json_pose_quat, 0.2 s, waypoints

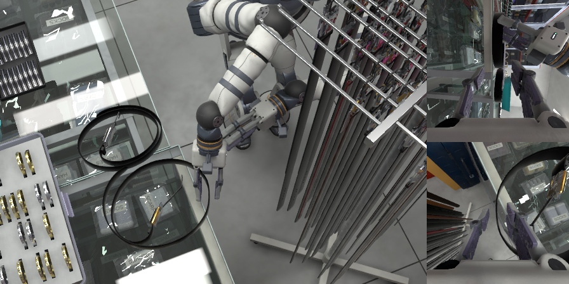R 504 -394 38, 48 -23 -85, -42 -91 1, 35. L 388 -287 31, 26 -96 -11, 2 -10 99, 54. Camera 1025 -557 1559, -39 14 -91, 36 93 -1
{"right": {"position": [0.504, -0.394, 0.038], "rotation": [0.062, 0.939, -0.207, 0.268], "gripper": 0.035}, "left": {"position": [0.388, -0.287, 0.031], "rotation": [0.663, 0.737, 0.096, 0.089], "gripper": 0.054}}

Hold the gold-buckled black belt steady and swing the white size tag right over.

{"right": {"position": [0.505, -0.395, 0.039], "rotation": [0.061, 0.939, -0.207, 0.268], "gripper": 0.038}, "left": {"position": [0.388, -0.288, 0.031]}}
